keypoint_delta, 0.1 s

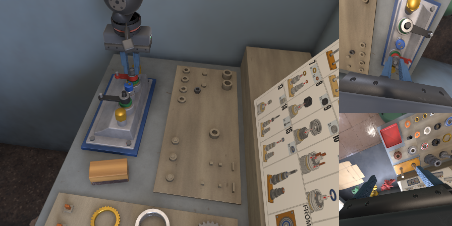R -131 200 -333, 0 100 0, 26 0 97, 110. L -93 471 564, 0 100 0, -100 0 8, 18. Base. Camera 601, 2 76 65, 100 -2 0

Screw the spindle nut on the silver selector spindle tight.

R500500500 L501502500520500508479500493 B500500500
